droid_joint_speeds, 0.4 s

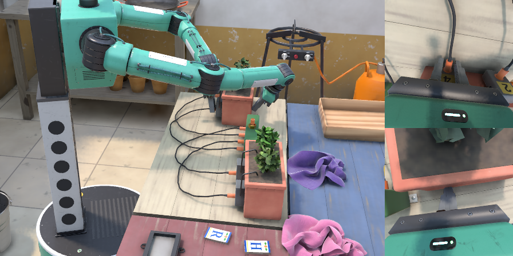R joints 76 16 -85 40 -71 96 -139, 710 -148 65, -41 33 -85, 35 92 18, 0. L joints 77 9 -97 92 70 -78 65, 542 -78 45, 12 -5 -99, 36 93 0, 26. Torso joints 661. Base. Camera 50 -1987 1066, 18 85 -50, 98 -20 1

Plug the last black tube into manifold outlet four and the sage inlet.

[0.01, -0.02, 0.00, -0.05, 0.00, 0.02, -0.02, 1.00, 0.01, 0.01, 0.01, 0.01, 0.01, -0.01, 0.00, 0.76, 0.000, 0.000, 0.000, 0.000]
